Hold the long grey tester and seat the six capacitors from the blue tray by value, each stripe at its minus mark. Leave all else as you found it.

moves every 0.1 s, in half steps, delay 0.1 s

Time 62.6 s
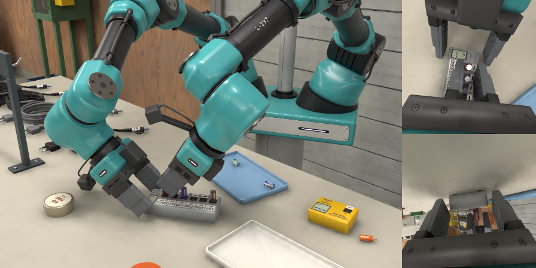C523 R479602422569570482526500597068 L486596422440579515524499597018

R500460500 L500476500500502500500
R509432501 L506466509497506498500
R518414503 L514466522493512495503
R527410504 L536474550486528488500
R530422502498498499500 L555494578481544482500
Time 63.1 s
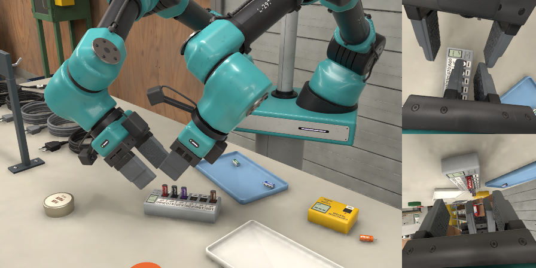C523 R483586424569571483524499597072 L490587426445582516533505594017

R523426494492496501500 L569518607480558476503
R506430485483492503460 L578538633482568470500
R511480498475474504460 L576508612481568475500
R504496501459460506460 L576510604487568476500
R500502500444446510467 L568522591492562480500
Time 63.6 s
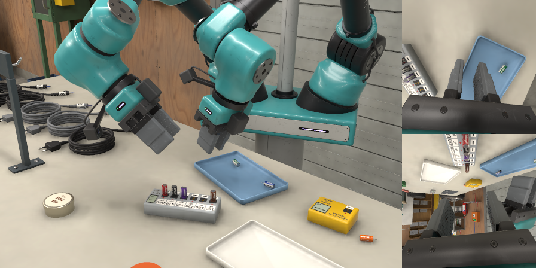C523 R487574423569570482509516598049 L507589452471593523576507565020

R500500500435436513500 L559534580495554482500
R500502500431432515500 L538540551496534488500
R500500500428432516500 L519538525499518494500
R500500500428432516500 L508528510
R500500500428432516500 L502512504
